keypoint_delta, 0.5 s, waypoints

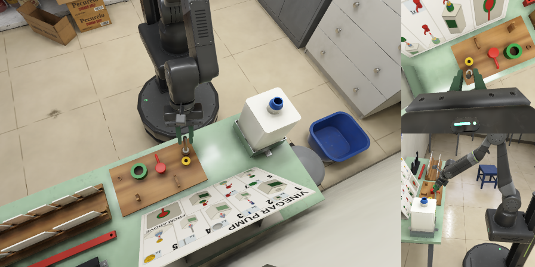R -25 665 294, 5 91 -40, -99 0 -10, 24. Camera 1546, 3 90 43, 100 -4 0

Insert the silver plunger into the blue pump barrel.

R500501500476500498524499503
